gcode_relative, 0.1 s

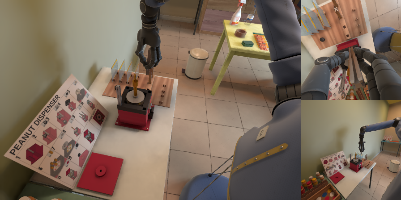R 709 -163 298, -1 1 -100, -99 12 1, 3, tips 0 -14 176, 15 16 178, -15 6 177. Base. Camera 402 451 788, 28 -61 -74, -89 -46 5

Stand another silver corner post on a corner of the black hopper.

G91 G1 X-8.9 Y21.1 Z2.2 A0.0 B0.0 C0.0 S0.0
